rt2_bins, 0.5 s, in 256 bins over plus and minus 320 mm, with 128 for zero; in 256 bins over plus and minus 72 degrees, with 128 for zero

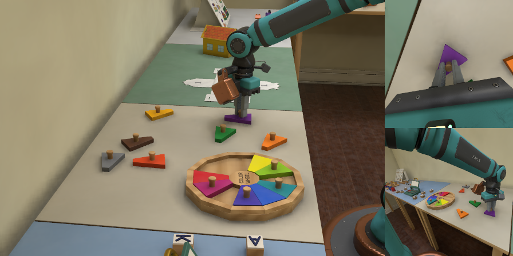R 582 -38 31, 0 0 -100, -90 44 0, 16. Camera 117 1372 632, 37 -83 -41, -91 -41 0

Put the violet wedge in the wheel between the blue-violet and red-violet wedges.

0 120 155 149 130 128 99 254
